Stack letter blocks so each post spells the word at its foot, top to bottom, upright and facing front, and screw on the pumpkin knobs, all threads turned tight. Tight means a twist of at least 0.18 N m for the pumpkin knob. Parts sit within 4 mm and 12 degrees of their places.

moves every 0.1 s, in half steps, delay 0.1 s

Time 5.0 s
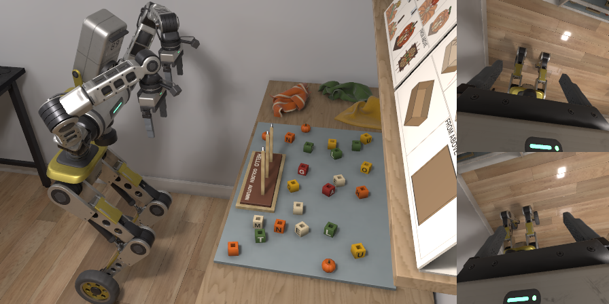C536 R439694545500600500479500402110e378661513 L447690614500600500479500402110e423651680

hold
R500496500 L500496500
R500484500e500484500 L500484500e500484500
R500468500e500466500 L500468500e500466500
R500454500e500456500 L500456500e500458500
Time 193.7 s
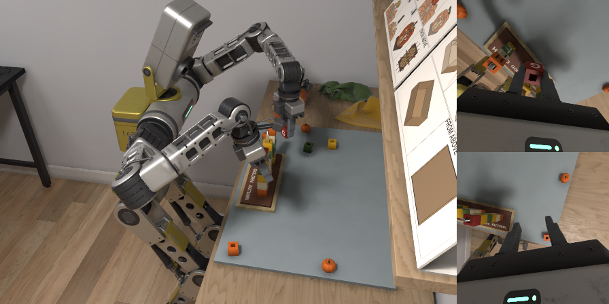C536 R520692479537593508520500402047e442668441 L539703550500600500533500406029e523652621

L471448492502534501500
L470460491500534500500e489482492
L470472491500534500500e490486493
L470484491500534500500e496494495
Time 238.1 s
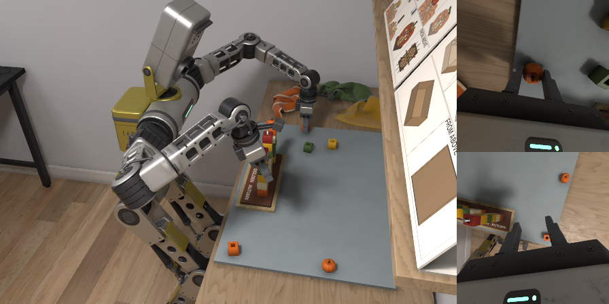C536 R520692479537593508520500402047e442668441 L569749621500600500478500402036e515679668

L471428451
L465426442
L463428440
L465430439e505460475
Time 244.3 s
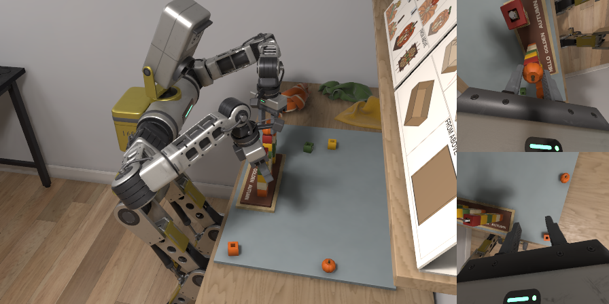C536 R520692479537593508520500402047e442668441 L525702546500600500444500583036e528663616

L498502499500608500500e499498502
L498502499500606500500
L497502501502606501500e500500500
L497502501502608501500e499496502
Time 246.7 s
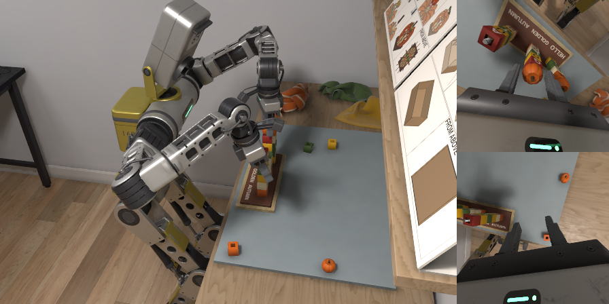C536 R520692479537593508520500402047e442668441 L525702546500600500462500593048e524654618

L500500500500392500500
L500500500500392500500
L500500500500392500500
L500500500500392500500e483474500
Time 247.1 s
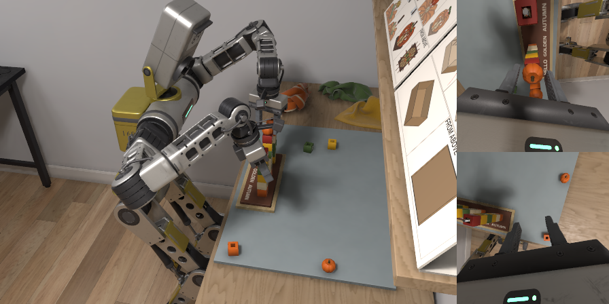C536 R520692479537593508520500402047e442668441 L525702546500600500403500525048e522650618

L500500500500392500500
L500500500500392500500e477470498
L500500500500392500500
L500500500500392500500e475470495
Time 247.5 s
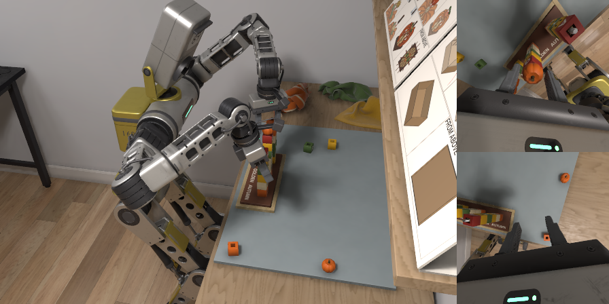C536 R520692479537593508520501402047e442668441 L525702546500600500411500454048e517644618

L500500500500390500500
L500500500500390500500e473470493
L500500500500392500500
L500500500500392500500
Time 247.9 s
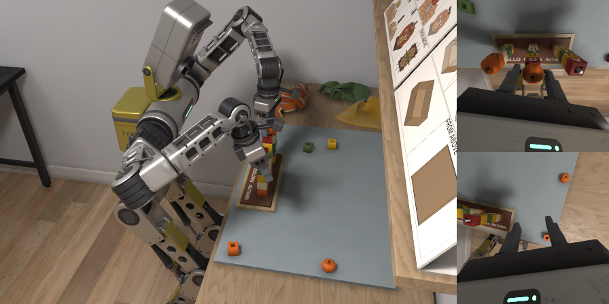C536 R520691479537593508520500402047e442668441 L525702546500600500485500401048e511637616

L500500500498392499500e483486496
L500500500500392500500e491492499
L500500500500392500500e497498498
L500498500500394500500e502502501
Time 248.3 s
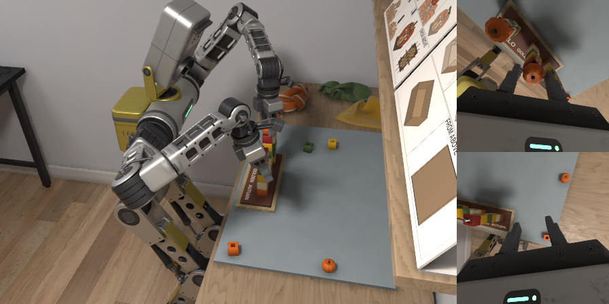C536 R520692479537593508520501402047e442668441 L525702546500600500562500422048e508635615

L500500500500408500500
L500500500500428500500
L498500499500458500500
hold
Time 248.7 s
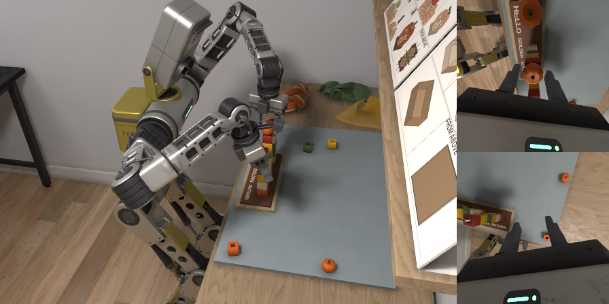C536 R520692479537593508520500402047e442668441 L525702546500600500590500457048e507634615

hold
L502500501500500500460
L500500500500500500460
L499500502500500500464
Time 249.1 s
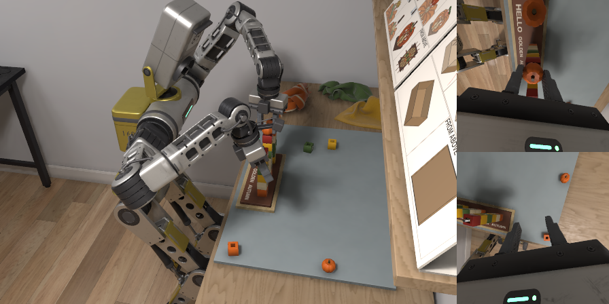C536 R520692479537593508520500402047e442668441 L525702546500600500590500457035e507634615

hold
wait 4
L500500500500530500500
L500500500500562500500
L500500500500584500500e525522510
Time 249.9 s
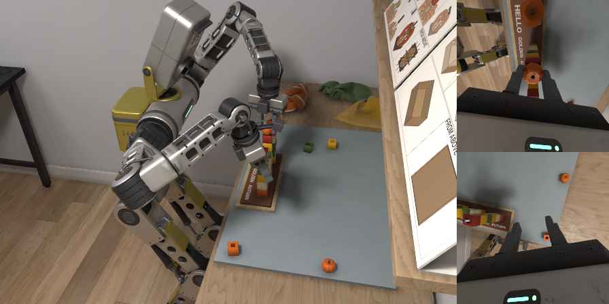C536 R520692479537593508520500402047e442668441 L525702546500600500582500443035e509636616

L499500502500598500500
L500500500500604500500e528526509
L500500500500604500500
L500500500500604500500
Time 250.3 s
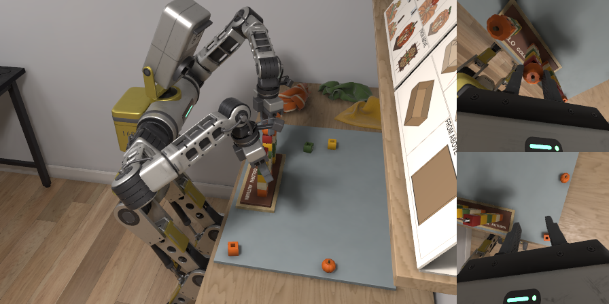C536 R520691479537593508520500402047e442668441 L525702546500600500522500402035e515641618

L500500500500604500500e524528504
L500500500502604501500
L500500500502606501500e519526501
L500500500500606500500
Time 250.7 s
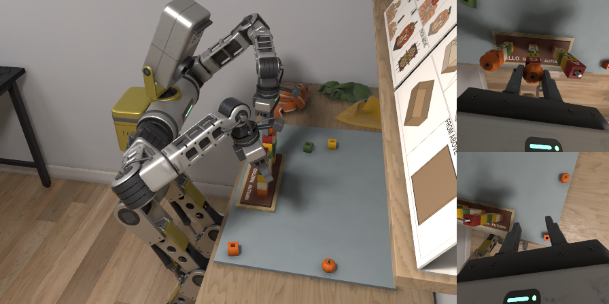C536 R520692479537593508520500402047e441668441 L525702546500600500445500416035e520648618

L500500500500604500500
L500500500500604500500e516524499
L498500499500606500500
L498500499500606500500e512522496
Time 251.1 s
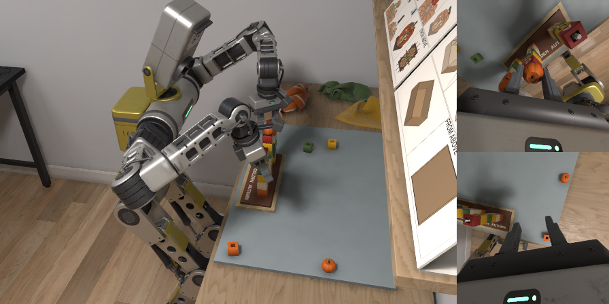C536 R520691479537593508520500402047e442668441 L525702546501600500400501492035e524654618

L498500499502604501500
L498500499502604501500
L498500499500606500500e511522498
L498500499500606500500
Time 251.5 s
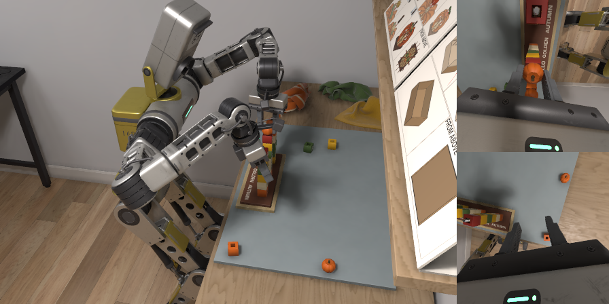C536 R520692479537593508520500402047e442668441 L525702546501600500419500558035e527659618

L498500499502604501500
L498500499502604501500e508520496
L498500499502606501500
L498500499502606501500e503506499
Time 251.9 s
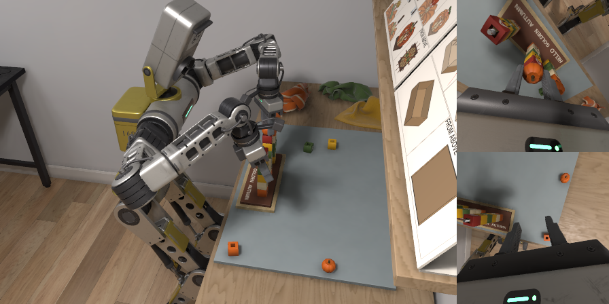C536 R520692479537593508520500402047e442668441 L525702546501600500495500600035e529664616

L498500499500606500500e499496502
L498500499500606500500
L500500500500602500500e500502500
L500500500502588501500e496490502
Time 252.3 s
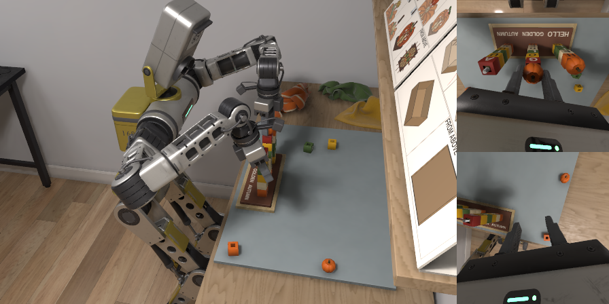C536 R520692479537593508520500402047e441668441 L525702546500600500561500579035e529664616

L499500502500570500500
L500500500500542500500
hold
hold
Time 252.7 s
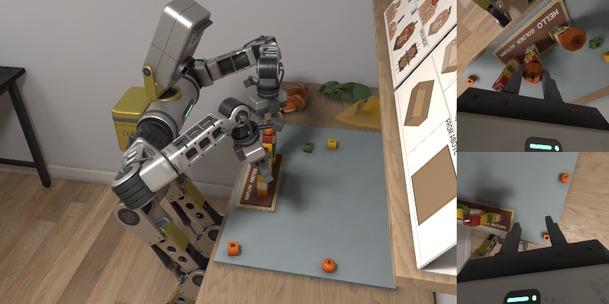C536 R520692479537593508520500402047e441668441 L525702546500600500589500546035e529664616

hold
L499500502500500500513
L499500502500494500500
L500500500500470500500
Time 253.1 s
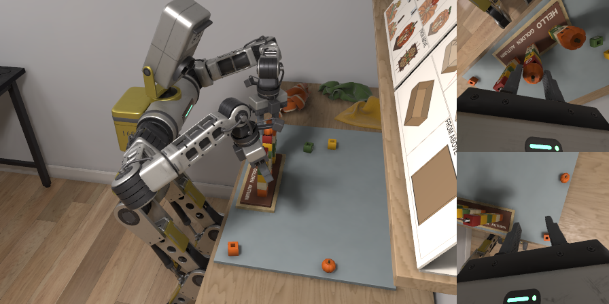C536 R520692479537593508520500402047e441668441 L525702546500600500586500550048e529664617

L500500500500442500500e493484503
L500500500500418500500
L500500500500402500500e491478503
L500500500500396500500
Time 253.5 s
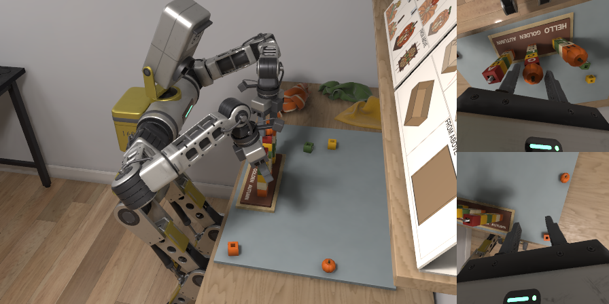C536 R520692479537593508520500402047e442668441 L525703546500600500547500588048e527661617

L500498500500396500500e489476505
L500500500500396500500
L500500500500394500500e488474504
L500500500500394500500
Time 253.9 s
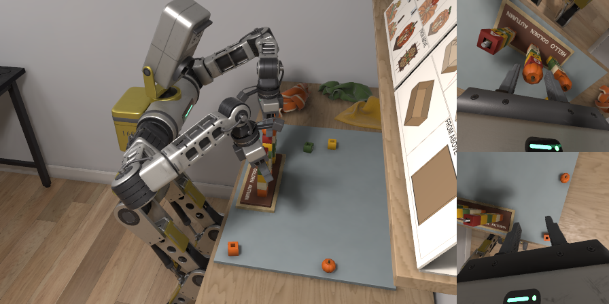C536 R520691479537593508520500402047e441668441 L525702546500600500459500591048e525655618

L500500500500396500500e484474501
L500500500500396500500
L500498500500396500500e483474500
L500500500500396500500
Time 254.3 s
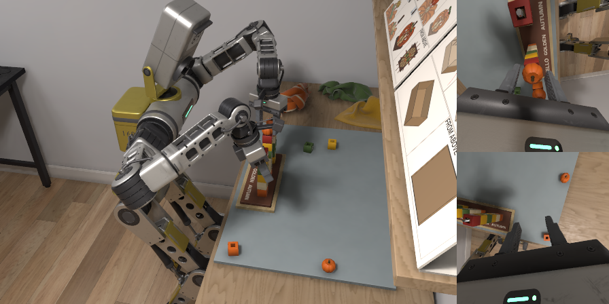C536 R520692479537593508520501402047e442668441 L525702546500600500410500544048e521650618

L500500500500396500500e481472499
L500500500500394500500
L500500500500394500500e478472497
L500500500500396500500
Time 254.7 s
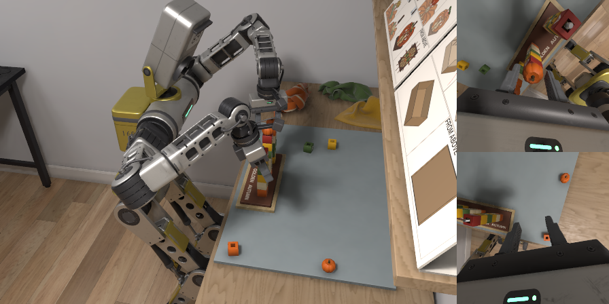C536 R520692479537593508520500402047e442668441 L525703546500600500406500465048e517644618

L500500500500396500500e475472495
L500500500500396500500
L500500500500396500500e472470491
L500500500500396500500
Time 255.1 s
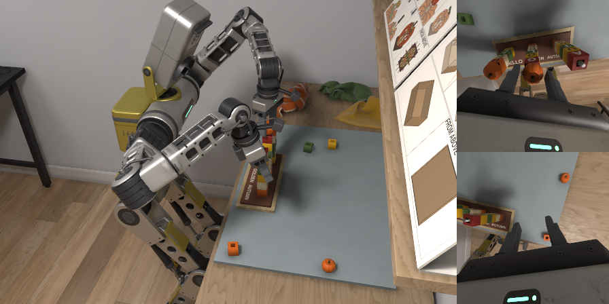C536 R520691479537593508520500402047e442668441 L525703546500600500460500408048e511637616

L500500500500394500500e482484495
L500500500500394500500e494496498
L500500500500396500500e500500500
L500498500500396500500e500500500
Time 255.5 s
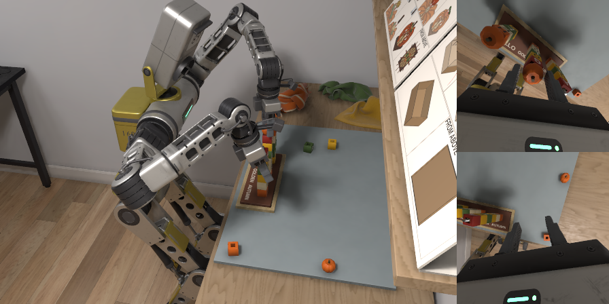C536 R520692479537593508520501402047e442668441 L525703546500600500538500408048e509635615

L500500500500398500500e502502501
L500500500501410498500
L500500500501430498500
L498500499500460500500
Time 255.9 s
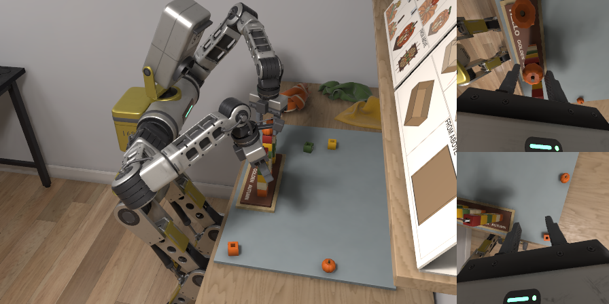C536 R520691479537593508520500402047e442668441 L525702546500600501589500455048e507634615

L500500500
hold
L500500500500500500460
L500500500500500500460
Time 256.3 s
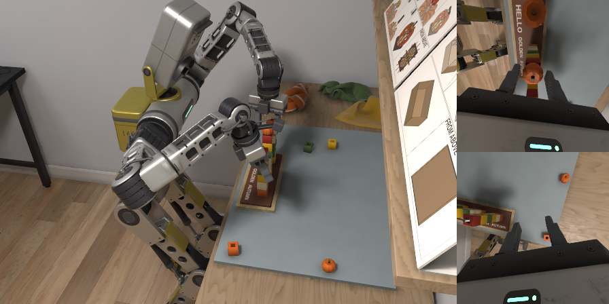C536 R520692479537593508520500402047e442668441 L525702546500600500590500457037e507634615

L500500500500500500463
hold
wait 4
L500500500500530500500
L500500500500562500500
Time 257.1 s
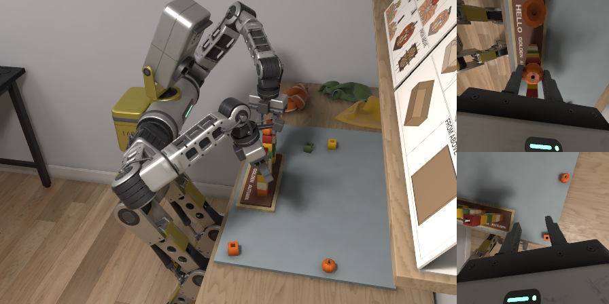C536 R520692479537593508520500402047e442668441 L525702546500600500582500443037e508635615

L500500500498584499500
L500500500500598500500e528526512
L500500500500602500500
L500500500500604500500e525526510
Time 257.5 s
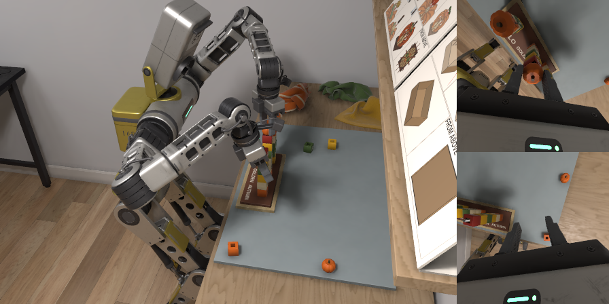C536 R520691479537593508520500402047e442668441 L525702546501600500532500405037e514640617

L500500500499606502500
L500500500499604502500e523528506
L500500500500604500500
L500500500500604500500
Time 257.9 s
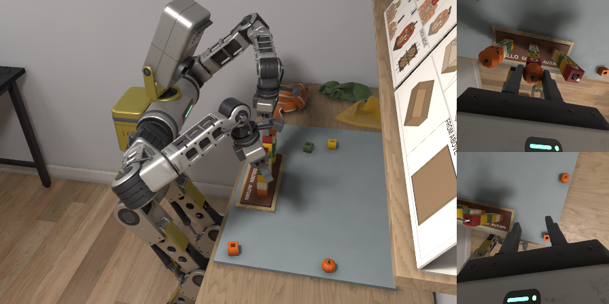C536 R520692479537593508520501402047e441668441 L525703546501600500445500416037e519647618

L500500500500606500500e519526501
L500500500500606500500
L500500500500604500500e516524499
L500500500502604501500
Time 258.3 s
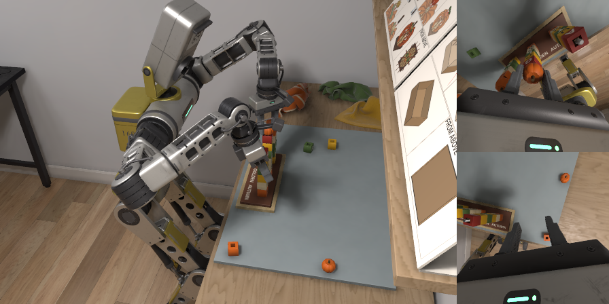C536 R520691479537593508520500402047e441668441 L525703546500600500404500472037e523653618

L500500500500604500500e512524496
L500500500500606500500
L500500500500606500500
L500500500500604500500e511520495
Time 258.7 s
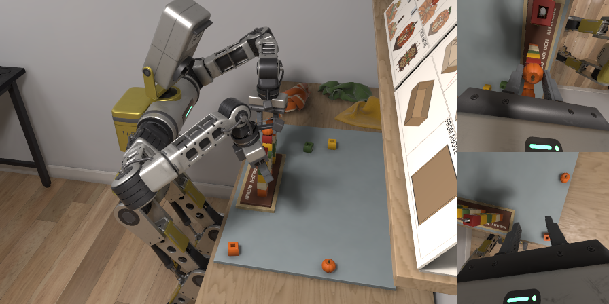C536 R520692479537593508520500402047e442668441 L525703546500600500413500550037e526659618

L498500499500604500500
L498500499500606500500
L500500500500606500500e508518496
L498500499500606500500
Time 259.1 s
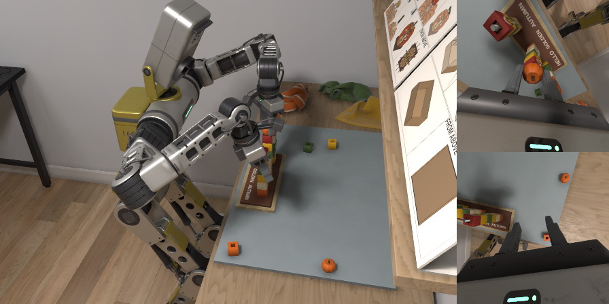C536 R520692479537593508520500402047e442668441 L525703546500600500476500597037e528663617

L498500499500604500500e501506498
L500500500500604500500e498496499
L500500500500606500500
L500500500501604498500e498496499
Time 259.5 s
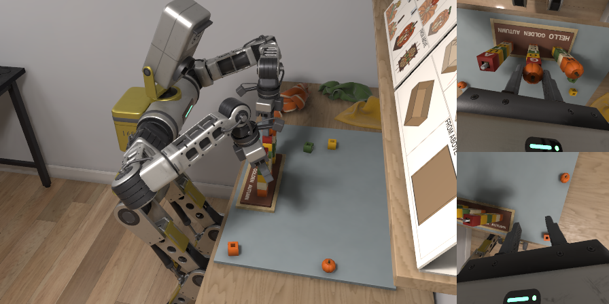C536 R520691479537593508520500402047e441668441 L525703546500600500553500585037e529665617

L500500500501590498500e494488501
L500500500501570498500
L500500500501540498500
hold
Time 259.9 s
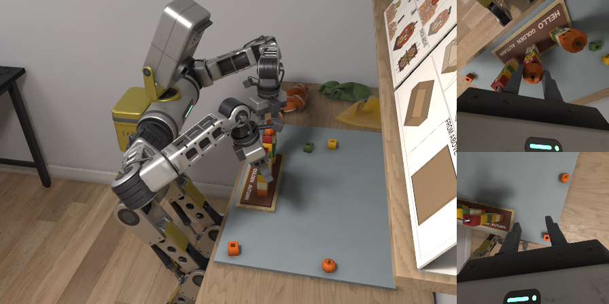C536 R520692479537593508520500402047e442668441 L525703546500600499588500547037e529665617

hold
L500500500501500498511
L500500500503496499500
L500500500500470500500
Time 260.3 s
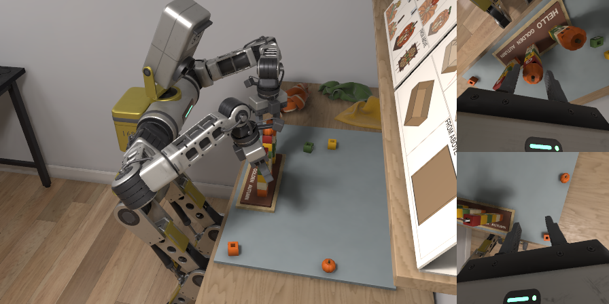C536 R520692479537593508520500402047e442668441 L525703546500600500588500547048e529665616

L500500500500440500500e495484504
L499500502500416500500
L498500499500400500500
L500500500500392500500e489476505
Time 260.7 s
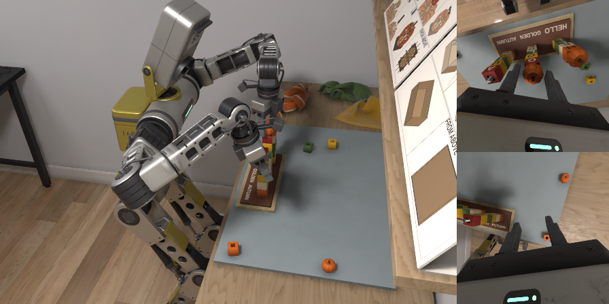C536 R520692479537593508520500402047e441668441 L525703546500600500536500593048e528661617

L500498500500390500500
L500500500500392500500e488474504
L500500500500392500500
L500500500500390500500e486474503
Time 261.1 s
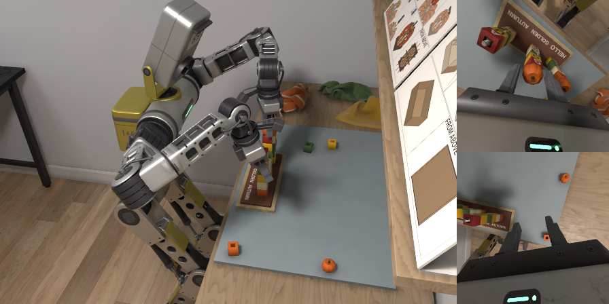C536 R520692479537593508520500402047e441668441 L525703546500600500455500589048e525656618

L500500500500390500500
L500500500500392500500e483472500
L500500500500392500500
L500498500500392500500e481472499
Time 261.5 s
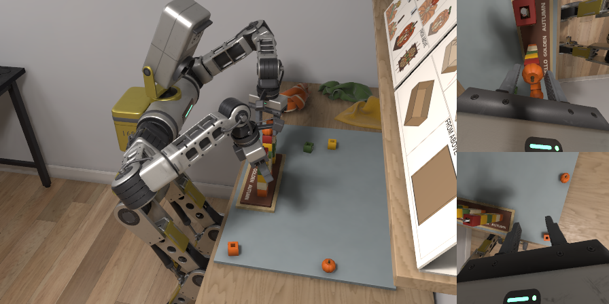C536 R520692479537593508520501402047e442668441 L525703546500600500407500537048e521650618

L500500500500392500500
L500500500500392500500e478472497
L500500500500392500500
L500500500500392500500e475470495
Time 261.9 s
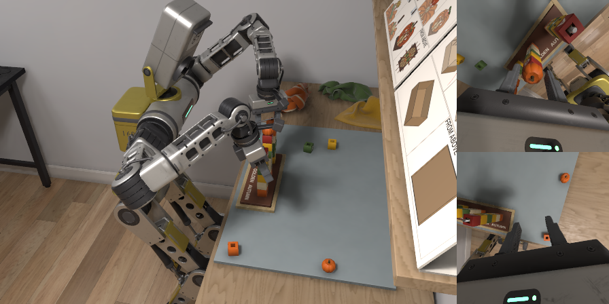C536 R520692479537593508520500402047e442668441 L525703546500600500410500456048e517644618

L500500500500392500500
L500500500500392500500e473470493
L500500500500392500500
L499500502500392500500
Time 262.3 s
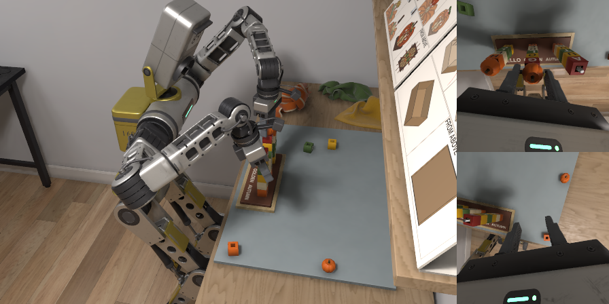C536 R520691479537593508520500402047e442668441 L525703546500600500472500404048e511637616

L500500500500392500500e482484495
L500500500500390500500e494494498
L500500500500390500500e500500500
L500500500500392500500e499500502
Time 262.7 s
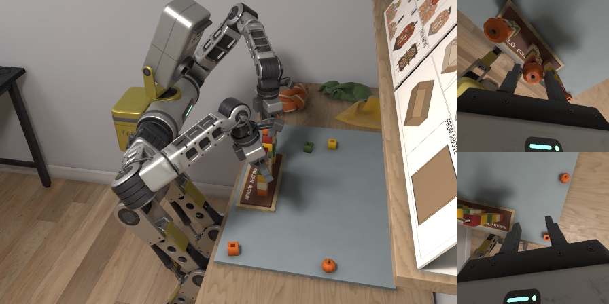C536 R520692479537593508520500402047e441668441 L525703546500600500553500415048e509635615

L500500500500394500500e497498501
L500500500500408500500
L500500500501428498500
L500498500501458498500
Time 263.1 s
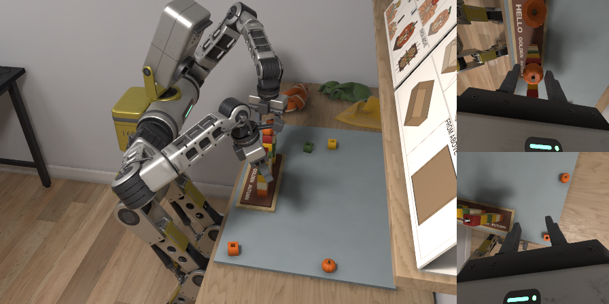C536 R520692479537593508520500402047e442668441 L525703546500600501596500472048e506633614

hold
hold
L500502500500502500460
L500500500500500500460
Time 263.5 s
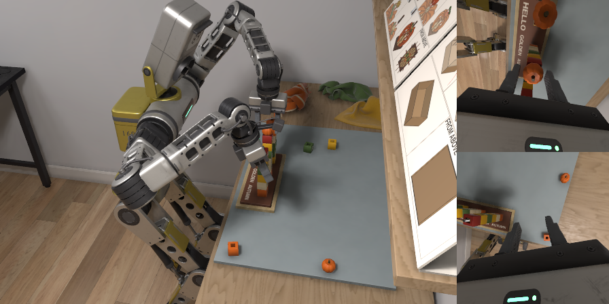C536 R520692479537593508520500402047e442668441 L525703546500600501597500474037e506633614

L500500500500500500461
hold
hold
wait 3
L500500500498530499500
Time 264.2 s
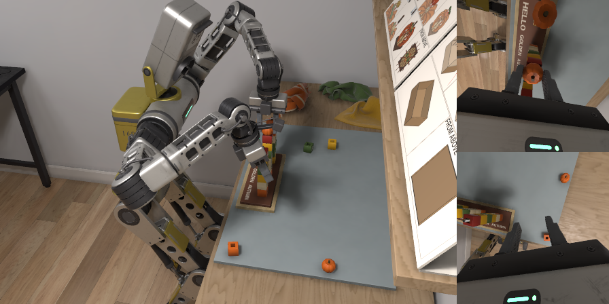C536 R520692479537593508520500402047e442668441 L525703546500600501596500471036e506633614

L500500500497560501500
L500500500499582502500e524522512
L500500500500596500500
L498500499500602500500
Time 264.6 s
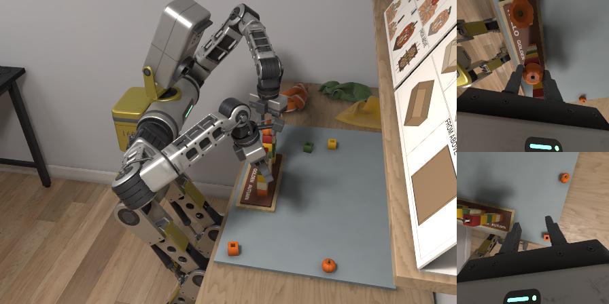C536 R520692479537593508520501402047e442668441 L525703546500600500558500419036e511638616

L500500500500604500500e527526507
L500500500500604500500
L498500499500604500500
L500500500500604500500e521526505
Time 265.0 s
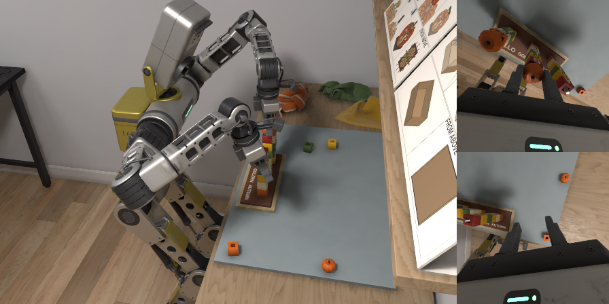C536 R520691479537593508520500402047e442668441 L525703546501600500492500400036e517644618

L500500500500604500500
L500500500500604500500
L498500499502604501500e517524500
L498500499502604501500
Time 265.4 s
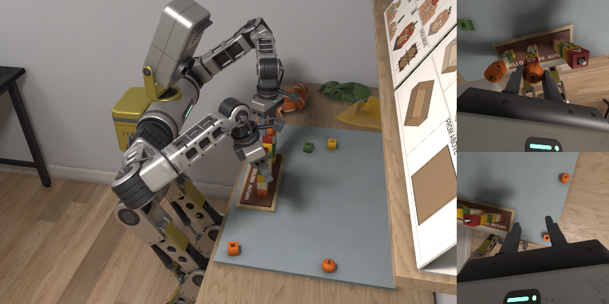C536 R520691479537593508520500402047e442668441 L525703546500600500417500444036e522650618

L500500500500604500500
L500500500500604500500e513524499
L500500500500604500500
L498500499500604500500
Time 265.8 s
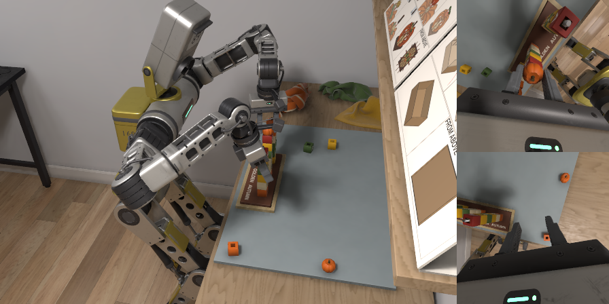C536 R520692479537593508520501402047e442668441 L525703546500600500401500511036e525656618

L500500500500602500500e509520497
L500500500500588500500
L500500500500572500500
L500500500500558500500
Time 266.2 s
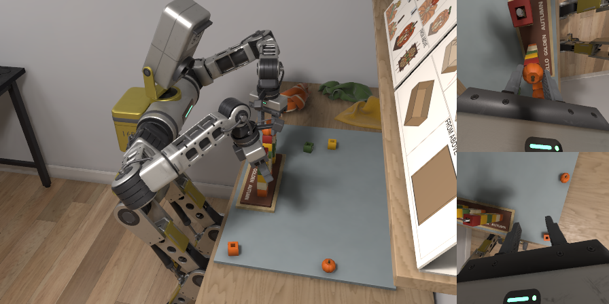C536 R520692479537593508520500402047e442668441 L525703546500600500433500574036e527660617

L498500499500548500500
L500500500500544500500e503504499
L500500500500544500500
L500500500500542500500
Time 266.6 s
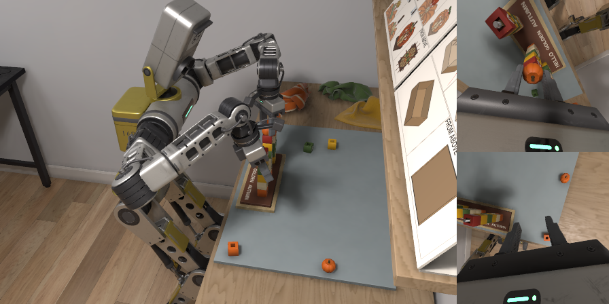C536 R520691479537593508520500402047e442668441 L525703546500600500461500592036e528662617

L500500500500542500500
L500500500500544500500
L498500499500542500500
L498500499500532500500
